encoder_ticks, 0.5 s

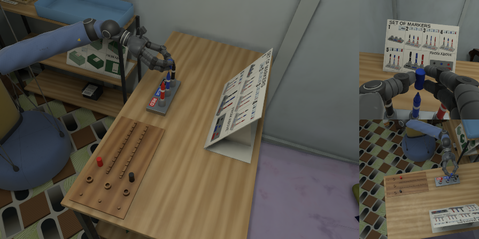R joints 20 -5 -47 86 51 -34 85, 908 141 205, 95 -3 -31, -3 -100 3, 12, tips 0 -16 176, 15 18 178, -15 18 178. Torso joints 876. Base. Camera 1150 -722 886, -12 64 -76, 96 28 8
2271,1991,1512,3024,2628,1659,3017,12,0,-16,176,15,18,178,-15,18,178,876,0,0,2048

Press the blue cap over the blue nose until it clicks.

2267,1991,1515,3021,2619,1661,3026,0,0,12,161,15,-5,168,-15,-5,168,876,0,0,2048
